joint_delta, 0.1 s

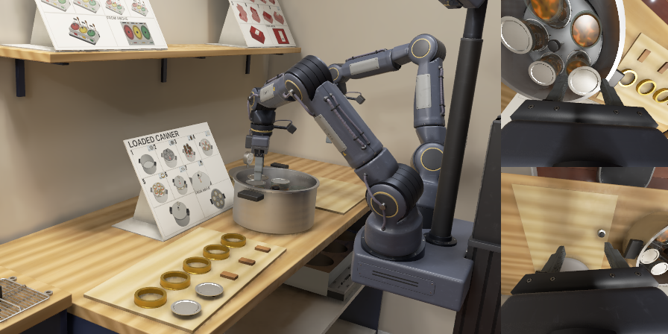R joints -15 13 -29 93 -14 72 -18, 431 -339 232, 0 0 -100, -17 99 0, 76. L joints -7 42 26 83 -36 73 67, 503 60 169, 0 1 -100, -41 91 1, 63. Torso joints 537. Base. Camera -241 1505 613, 46 -85 -25, -87 -49 7

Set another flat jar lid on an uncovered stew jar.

R500500500500500500500500 L485518497480498502507489 B500500500
